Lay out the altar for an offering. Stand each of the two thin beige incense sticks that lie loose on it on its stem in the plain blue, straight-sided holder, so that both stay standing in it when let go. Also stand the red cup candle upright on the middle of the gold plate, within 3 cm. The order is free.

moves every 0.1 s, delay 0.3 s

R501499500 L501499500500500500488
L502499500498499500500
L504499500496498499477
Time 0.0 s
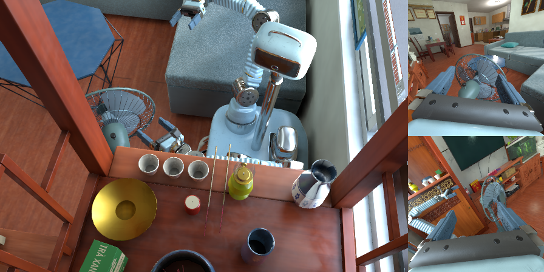C560 R476776543449507414419531551094e569769544 L452776416427507568566529569094e574776369

R500498499 L507498500491497498500
L512498501487496497488
L517498501481494496500
L521498500477493495490
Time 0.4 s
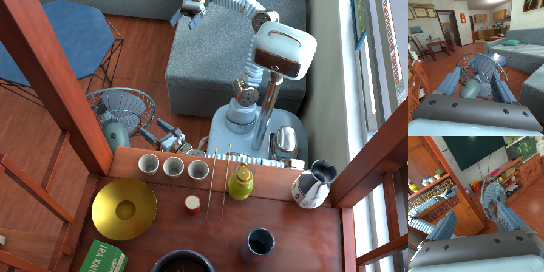C560 R476776543449507414419531551094e569769544 L453776416426510566566531569070e575776370

L523497498474493493500
L525497495473494492500
L525497493474494492500
L522496492478496492500
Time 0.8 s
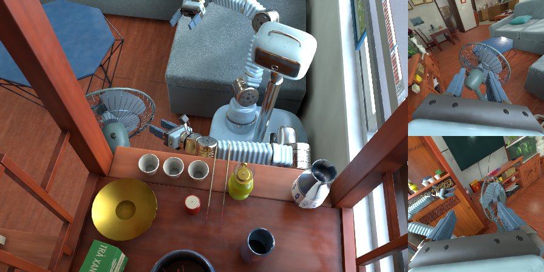C560 R476776543449507414420531551094e569769544 L459776416422531555562545564048e582775384

L517496493484497494500
L512497494489499496500
L508498496493500498500
hold
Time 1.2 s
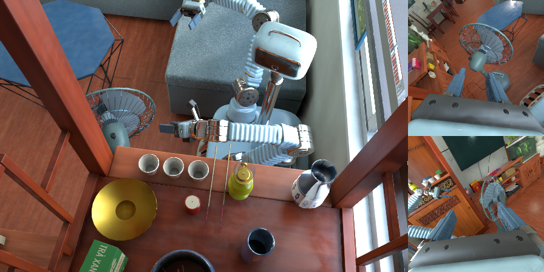C560 R476776543449507414420531551094e569769544 L468775414424554535564557552048e586774400

hold
hold
hold
hold
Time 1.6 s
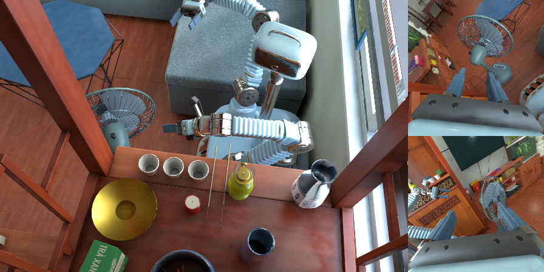C560 R476776543449507414419531550094e569769544 L471774413425559530565560547048e587774403

L500498499
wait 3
L500498499
R500494500e500495500 L500494499e499495500
R500486500e500488500 L500487499e500488500
R500478499e500480500 L501479499e500480500
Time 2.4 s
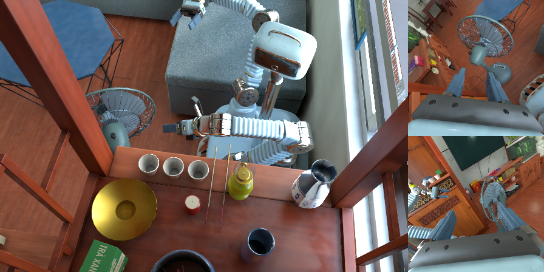C560 R476776543449507414419531550094e569769544 L471774413425559530565559547048e587774403

R501472499e500477500 L501473499e499476500
R501470499e500476500 L501470500e498475500
R500472499e500477500 L500472500e498475500
R500476499e500477500 L500475499e499476500
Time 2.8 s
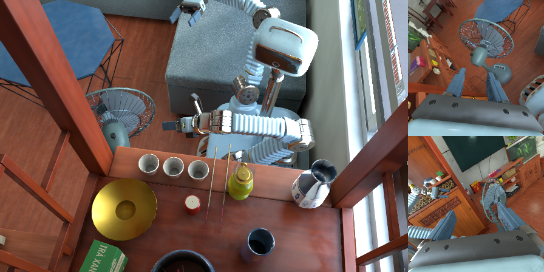C560 R476770543449507414419531550094e569765544 L471768412425559530565559547048e586770403

R500476500e500477500 L500477499e500477500
R501476500e500477500 L500476499e500477500
R500475499e500477500 L500476500e500477500
R500478499e500477500 L500478499e500477500
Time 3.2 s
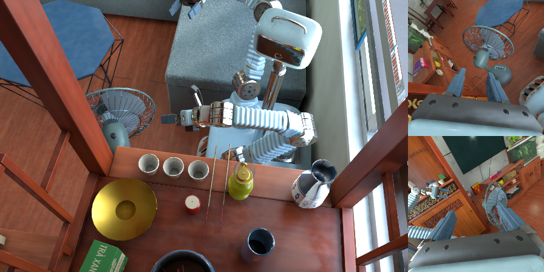C560 R476760543449507414419531550094e569756544 L471758412425559530565559547048e586760403

R500483499e500477500 L501484499e502479500
L501491499e502488499
hold
hold
